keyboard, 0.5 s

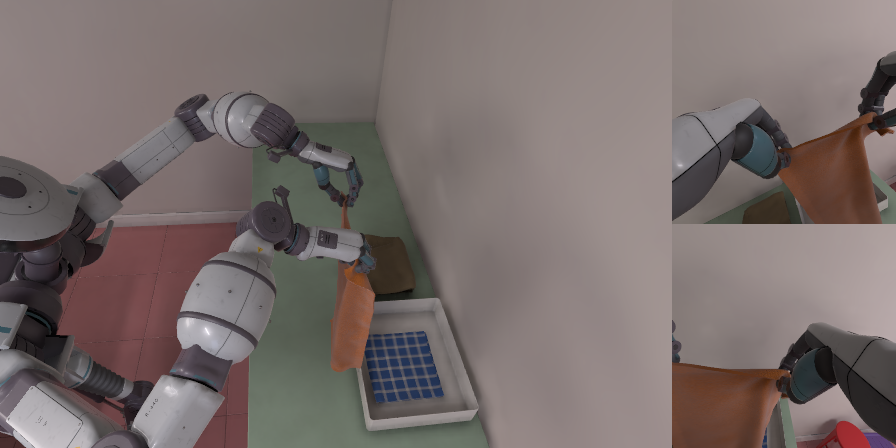R 87 739 663, 36 88 31, 92 -29 -24, 0, tips 23 52 151, 29 72 154, 6 69 153. L 64 719 850, 31 93 -20, -95 30 -6, 0, tips 21 -53 151, 30 -72 155, 6 -69 153. Base. Camera 1371, 4 69 73, 100 -6 0

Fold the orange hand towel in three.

R> a4 f19 s7 j1 L> a4 f20 s7 j1
